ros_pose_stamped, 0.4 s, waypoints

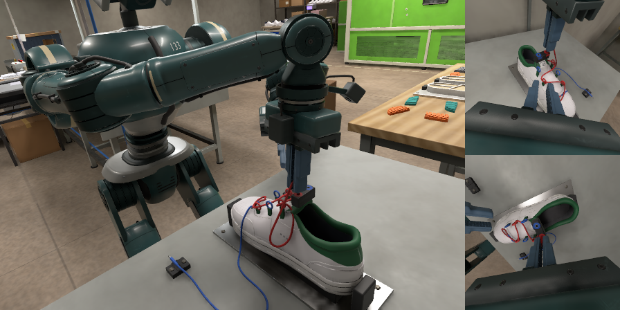R 563 -21 192, -1 -8 -100, 98 -18 1, 4. L 485 58 173, 58 -59 -56, -71 -70 0, 16. Base. Camera 822 -339 447, -71 55 -44, 65 76 -11
right_pose: {position: {x: 0.5633, y: -0.0206, z: 0.1919}, orientation: {x: 0.768, y: 0.639, z: -0.028, w: 0.029}}
right_gripper: {position: 0.0043}
left_pose: {position: {x: 0.4853, y: 0.0577, z: 0.1726}, orientation: {x: 0.814, y: -0.341, z: 0.433, w: 0.182}}
left_gripper: {position: 0.0164}
base: {forward: 0.0000, left: 0.0000, turn_left: 0.000}

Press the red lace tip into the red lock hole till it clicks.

right_pose: {position: {x: 0.5631, y: -0.0217, z: 0.1919}, orientation: {x: 0.768, y: 0.639, z: -0.029, w: 0.026}}
right_gripper: {position: 0.0182}
left_pose: {position: {x: 0.4858, y: 0.0574, z: 0.1728}, orientation: {x: 0.814, y: -0.341, z: 0.433, w: 0.182}}
